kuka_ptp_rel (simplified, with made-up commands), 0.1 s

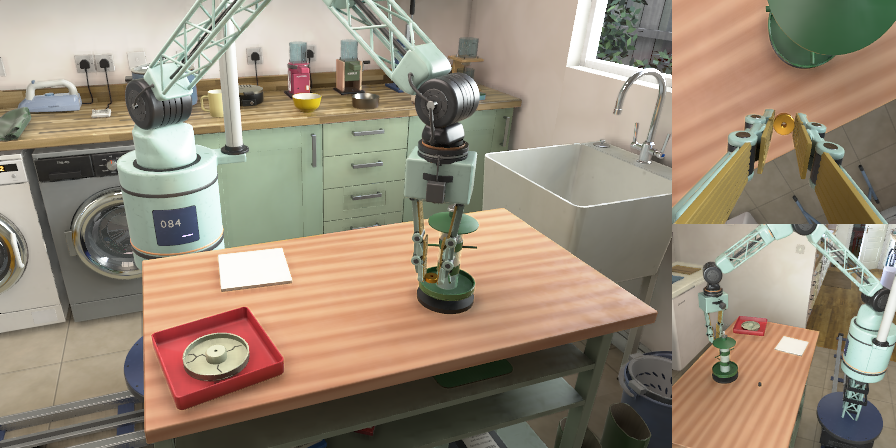R joints -31 49 77 0 53 -113, 829 475 151, 1 0 -100, 59 81 1, 26. Torso joints 165. Camera 1646 1 703, -85 28 -44, 31 95 0

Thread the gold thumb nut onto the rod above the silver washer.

PTP_REL {A1 -0.46, A2 -0.84, A3 -0.24, A4 -0.39, A5 0.93, A6 -3.82}
GRIP(0.0)
